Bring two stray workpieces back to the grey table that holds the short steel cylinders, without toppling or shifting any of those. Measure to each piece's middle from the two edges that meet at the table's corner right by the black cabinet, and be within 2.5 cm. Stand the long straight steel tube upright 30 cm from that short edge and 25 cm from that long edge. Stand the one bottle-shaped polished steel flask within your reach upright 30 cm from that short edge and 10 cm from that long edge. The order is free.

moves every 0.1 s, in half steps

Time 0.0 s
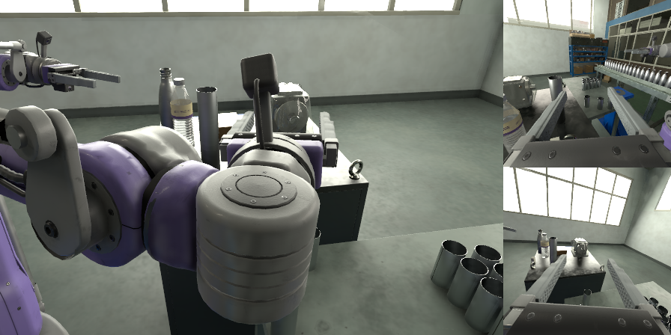C529 R512540354517507598598494484080e409538342 L416557457596507472473488405080e356535372

hold
R500492500 L500492500
R501478502e502480503 L501476502e501480502
R501464502502500499500e503460505 L501464502502500499500e504460502
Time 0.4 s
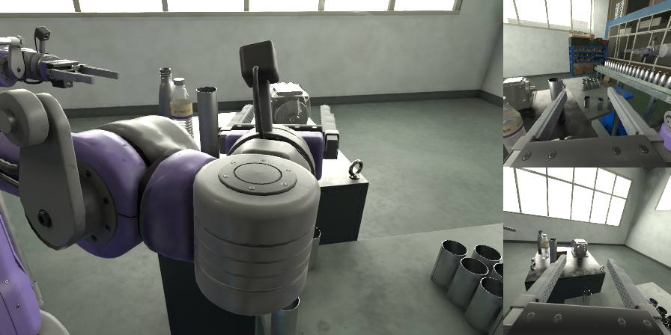C529 R512538354517507598598494484080e409537342 L416554457596507472473488405080e356534372

R502462503e504450510 L502462503e505452504
R503480505498500501500e503464508 L503480505498500501500e504466502
R500496500 L499496498
R496502493
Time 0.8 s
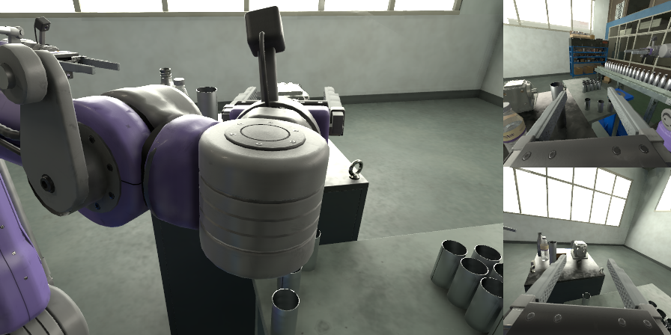C529 R512533355517507598598495484080e410529343 L416550458596507472473487405080e357526372

L495500492
hold
hold
R504506526494496502500
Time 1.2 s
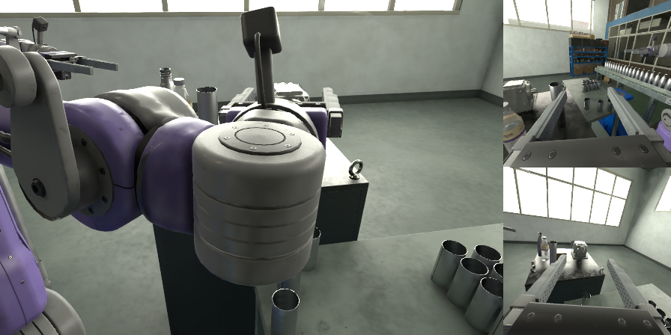C529 R512532355517507598598494483080e410529343 L416549457596507472473488405080e357527372

R503510546488492503500
R502516570482490505500
R503522591475488506500
R500524604473488505500
